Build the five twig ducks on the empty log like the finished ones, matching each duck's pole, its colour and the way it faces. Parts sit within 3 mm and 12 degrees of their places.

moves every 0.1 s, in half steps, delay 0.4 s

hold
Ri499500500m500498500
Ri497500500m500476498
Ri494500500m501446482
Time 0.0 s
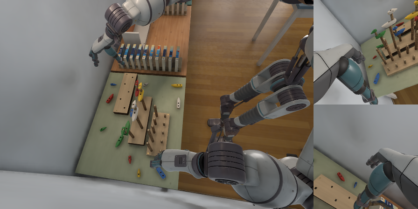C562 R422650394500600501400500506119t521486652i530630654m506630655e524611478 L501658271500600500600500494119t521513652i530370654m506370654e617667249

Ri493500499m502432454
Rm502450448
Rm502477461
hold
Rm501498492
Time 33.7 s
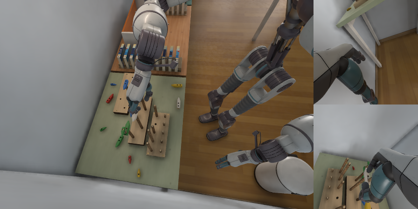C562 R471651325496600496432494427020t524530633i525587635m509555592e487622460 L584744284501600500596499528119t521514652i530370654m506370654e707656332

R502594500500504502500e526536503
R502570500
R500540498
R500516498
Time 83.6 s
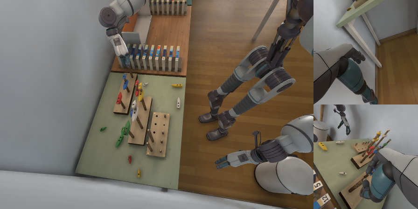C562 R438674413502600493532493405011t524536633i526580635m509554593e505602514 L584744284500600500596500528119t521514652i530370654m506370654e707656332

Re489464502
Re489460502
Re488460500
R500498500e488458498
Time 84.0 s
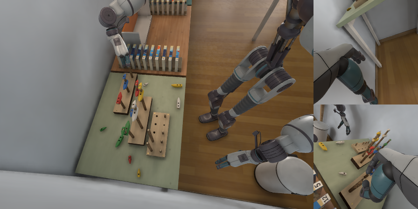C562 R438674413502600493532493405011t524536633i526580635m509554593e505602514 L584744284500600500596500527119t521514652i530370654m506370654e707656332

Re488460498
Re489460496
Re489462494
Re489458494
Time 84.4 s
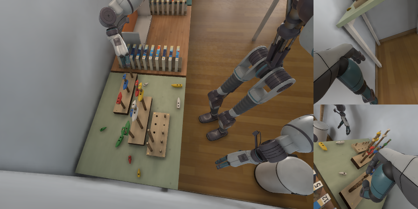C562 R438674413502600493532493405011t524536633i526580635m509554593e502592515 L584744284500600500596500528119t521514652i530370654m506370654e707656332

Re488460491
Re488462491
Re491466492
hold
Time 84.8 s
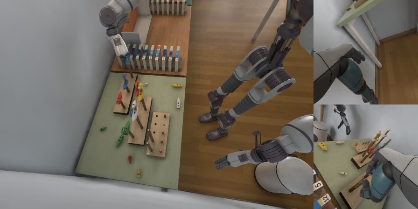C562 R438674413502600493532493405011t524536633i526580635m509554593e500583513 L583744284500600500596500528119t521514652i530370654m506370654e707656332

hold
R500502500
hold
hold
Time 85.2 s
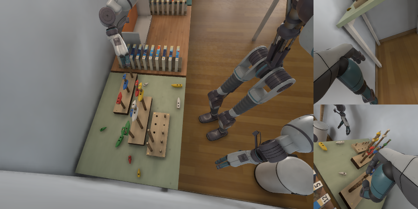C562 R439674413502600493532493405011t524536633i526580635m509554593e498577512 L584744284500600500596500528119t521514652i530370654m506370654e707656332

R499494494t500498500i499503500
R498488481t500494500i499506500
R494480450500500502500t500491501i499509500e481488474
R492478419499500504500t500491500i499509500e469486455
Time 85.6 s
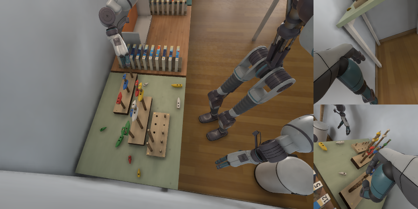C562 R438674413502600493532493405011t524536633i526580635m509554593e498578512 L584744284500600500596500528119t521514652i530370654m506370654e707656332

R489484387499500504500t500493500e457490434
R486494372499502504500e452498418
R485498364499502504500e450502408
R485496364499500506500e454500405
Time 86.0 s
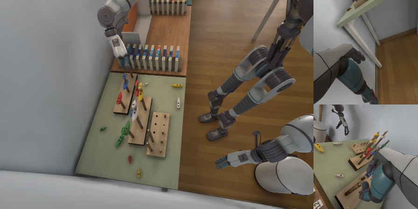C562 R437670404501600493532493405023t524528634i525589635m509554593e494576507 L584744284500600500596500528119t521514652i530370654m506370654e707656332

R487500365499500506500e458504399
R487500365497500505500e462504396
R485502364497500505500e467506393
R485514364498500508500e472514388
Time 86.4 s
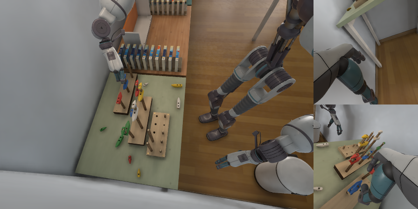C562 R434669380499600493531494405028t524524633i525592635m509554593e487575493 L583744284501600500596499528119t521514652i530370654m506370654e707656332

R485536364e480530381
R485556364498502508500e488546373
R487586367e498568365
R487600368496500507500e509582359
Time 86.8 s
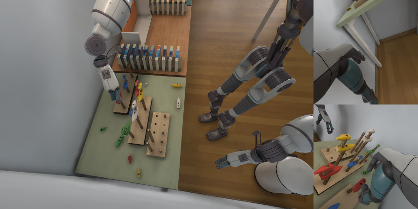C562 R431670353496600492532494405028t524524634i525592635m509554593e478576471 L584744284501600500596499528119t521514652i530370654m506370654e707656332

R488610383e520590365
R489608406499502506500e532588378
R492596441499502506500e533578411
R496580471e530562443
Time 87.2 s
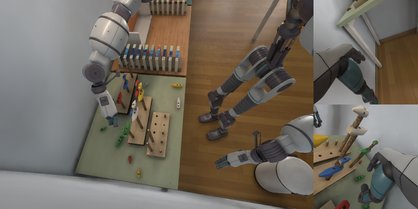C562 R428686321492599491532494405028t524524634i525592635m509554593e476590437 L584744284501600500596499528119t521514652i530370654m506370654e707656332

R497556495
R498530502
R498508502
hold
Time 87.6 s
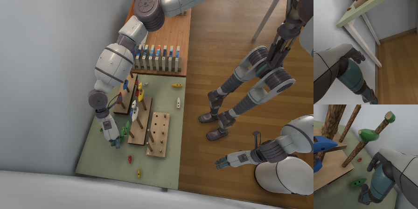C562 R426703307490599491532495405028t524524634i525592635m509554593e480603418 L583744283501600500596499528119t521514652i530370654m506370654e707656332

hold
hold
R500512502
R499524504
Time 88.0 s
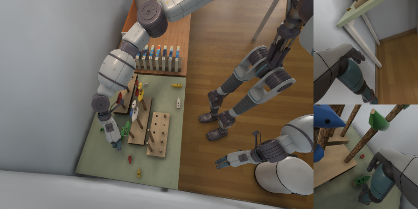C562 R426709307489599491532494405028t524524634i525592635m509554593e483609414 L584744284500600500596500527119t521514652i530370654m506370654e707656332

R500532502
R498530502
R500524500
R500516500
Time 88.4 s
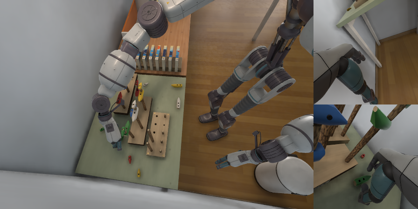C562 R426712307489599491532494405028t524524634i525592635m509554593e484611414 L584744284500600500596499527119t521514652i530370654m506370654e707656332

R500508500
hold
hold
hold
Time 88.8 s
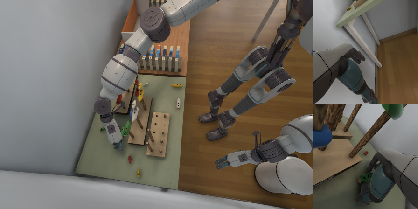C562 R426716307489599490532494405028t524524634i525592635m509554593e486614412 L584744284500600500596499528119t521514652i530370654m506370654e707656332

Rt500503500i500496500
Rt500504500i501495500
Ri501495500
Rt500504500i501495500
Rt500504500i500495500
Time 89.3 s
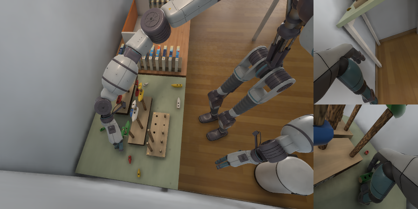C562 R426717307489599491532495405028t524524634i525592635m509554593e486615411 L584744284500600500596500528119t521514652i530370654m506370654e707656332

Ri500495500
Rt500503500i500495500
Rt500503500i501495500
Rt500503500i501495500
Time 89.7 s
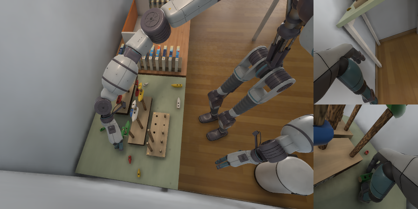C562 R426717307489599491532495405019t524529634i526584635m509554593e486615411 L584744284500600500596500528119t521514652i530370654m506370654e707656332

Rt500503500i501495500
Rt500504500i501495500
Rt500499499i500499499
Rt500502498i500498498m500500499
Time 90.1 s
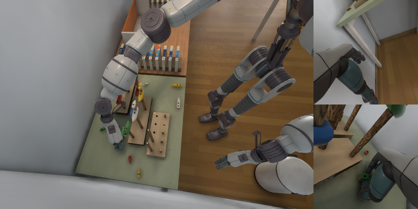C562 R426717307489599491532495405012t524533634i526578635m509554593e486615411 L584744284500600500596500528119t521514652i530370654m506370654e707656332

Rt500505497i500495497m500499496
Rt500508497i501493497
Ri501494498m500500496
Rt500507498i501492497m500500496
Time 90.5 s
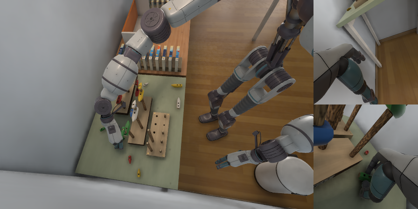C562 R426717307489599491532495405010t524534634i527576635m509554593e486615411 L584744284500600500596500528119t521514652i530370654m506370654e707656332

Rm500500496
Rt501507498m500500496
Rm500500496
hold
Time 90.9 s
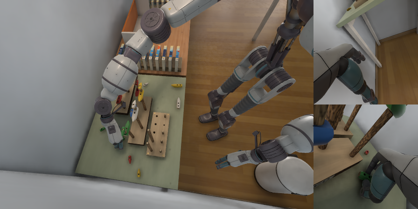C562 R426717307489599491532495405007t524537632i527575635m509554588e486615411 L584744284500600500596500528119t521514652i530370654m506370654e707656332

R500498498i502492497m500500496
R500492498
R500474500
R500450502i501492496m500502498e479458524
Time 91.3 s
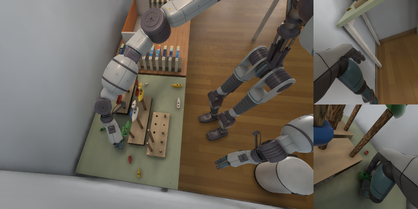C562 R426717307489599491532495405006t525537632i527575635m509554583e486615411 L584744284500600500596500528119t521514652i530370654m506370654e707656332

R500426508500498500500e470438537
R503406517500496500500
R506400542500490498500
R509396575500480498500e470428596
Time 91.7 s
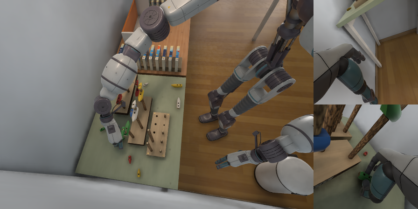C562 R426712307489599491532495405007t525537633i527574635m509554580e484611414 L584744284500600500596500528119t521514652i530370654m506370654e707656332

R509394606500472498500e474430613
R513394625500468498500e483434623
R515404634500466498500e493446621
R515414636501466496500e503454611
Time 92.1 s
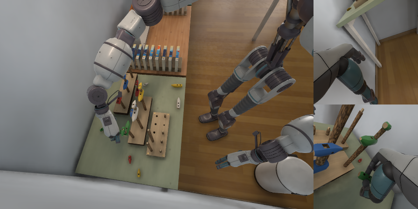C562 R427695313489599490536495407007t525537633i527574635m509556579e479600423 L584744283500600500596500528119t521514652i530370654m506370654e707656332

R515438634501464496500e508468598
R515464634501464496500e512482588
R515486634501464496500e516494581
R513494635501466496500e517496575
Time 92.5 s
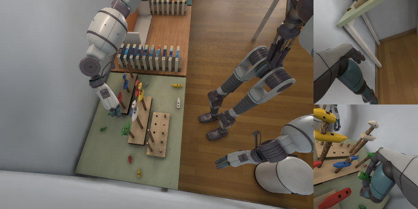C562 R430672342491599488558495419007t525537633i527574635m509556579e475584454 L584744284500600500596500527119t521514652i530370654m506370654e707656332

R513500635502466498500e520496572
R515504634502464498500e521498566
R513502633502464498500e522496562
R513506633503466496500e522496560
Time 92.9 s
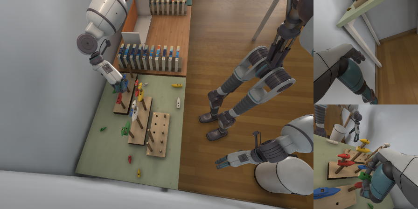C562 R434667369495599485576494436007t525537633i527574635m509556579e479580473 L584744284500600500596500527119t521514652i530370654m506370654e707656332

R513508623503468496500e522496554
R511508606502472498500e520496543
R508506577502480498500e514498530
R505506546502488498500e507500514
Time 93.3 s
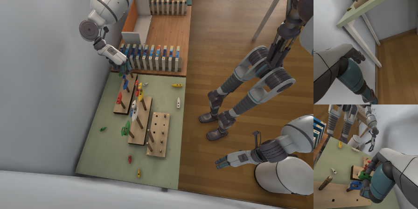C562 R437667393498599485588495453007t525537633i527574635m509556579e483580484 L584744284500600500596500527119t521514652i530370654m506370654e707656332

R502506521502494498500
hold
hold
hold
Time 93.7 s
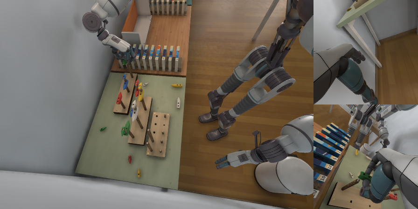C562 R439668412501599485595494469007t525537633i527574635m509556579e487579494 L584744284500600500596500527119t521514652i530370654m506370654e707656332

R500500500
R500504500500498498500
R500508500
R500512498501498496500
